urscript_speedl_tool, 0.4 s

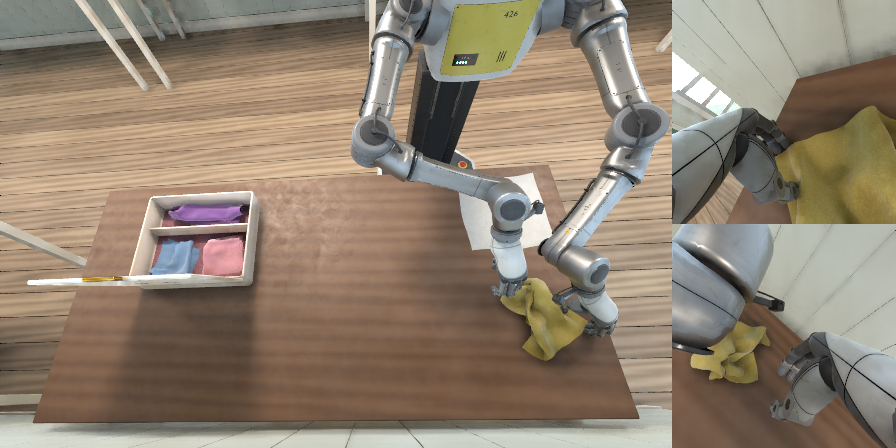R 356 876 261, 0 100 0, 15 0 -99, 38, tips 14 24 134, 25 78 135, 7 78 135, -11 79 132. L 573 983 164, 0 100 0, -73 0 68, 52, tips 13 -17 134, 25 -85 136, 6 -85 135, -11 -86 132. Base. Camera 999, -8 89 44, 100 9 0

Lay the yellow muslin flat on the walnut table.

speedl(in_tool([0.000, 0.000, 0.000, 0.00, 0.00, 0.00]), a=5) # right
rq_move(162) # right
set_thumb([0.000, 0.000, 0.000]) # right
set_index([0.000, 0.000, 0.000]) # right
set_middle([0.000, 0.000, 0.000]) # right
set_ring([0.000, 0.000, 0.000]) # right
speedl(in_tool([0.001, -0.001, 0.004, 0.00, 0.00, 0.00]), a=5) # left
rq_move(152) # left
set_thumb([0.001, -0.011, 0.000]) # left
set_index([0.000, 0.012, 0.000]) # left
set_middle([0.000, 0.014, 0.000]) # left
set_ring([0.000, 0.017, 0.000]) # left
set_base([0.000, 0.000, 0.000])
